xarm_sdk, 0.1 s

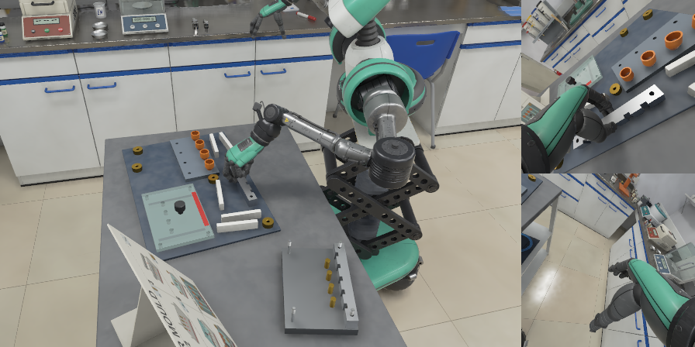R 390 -308 207, 0 0 -100, 100 0 0, 96, tips 15 -12 123, 21 106 124, 4 106 125, -13 107 122, -28 104 102. L 464 342 33, 0 0 -100, -92 -38 0, 12, tips 15 -32 124, 22 -60 125, 8 -59 125, -10 -41 57, -19 -35 59. Base. Camera 398 1369 844, 0 -79 -61, -100 -2 3
right.set_servo_cartesian([390.0, -308.4, 206.5, -180.0, 0.0, 90.0])
right.set_gripper_position(850)
right.move_thumb(15.0, -12.0, 123.1)
right.move_index(21.1, 105.6, 124.2)
right.move_middle(4.0, 106.3, 125.3)
right.move_ring(-12.5, 106.7, 121.6)
right.move_little(-28.1, 104.4, 102.2)
left.set_servo_cartesian([464.1, 342.0, 32.9, -180.0, -0.3, -67.6])
left.set_gripper_position(107)
left.move_thumb(15.1, -32.4, 123.7)
left.move_index(22.5, -59.5, 124.9)
left.move_middle(7.5, -59.3, 125.1)
left.move_ring(-9.5, -41.0, 57.1)
left.move_little(-18.7, -35.1, 58.6)
base.move(0.0, 0.0, 0.0)

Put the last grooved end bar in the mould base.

right.set_servo_cartesian([390.1, -308.7, 206.4, -180.0, 0.0, 90.0])
left.set_servo_cartesian([464.2, 341.9, 36.4, -180.0, -0.3, -67.6])
left.set_gripper_position(2)
left.move_thumb(19.0, -63.6, 109.3)
left.move_index(20.5, -44.2, 118.5)
left.move_middle(5.4, -42.8, 116.6)
left.move_ring(-9.7, -41.1, 56.6)
left.move_little(-17.7, -35.2, 59.0)
base.move(0.0, -0.1, 0.0)
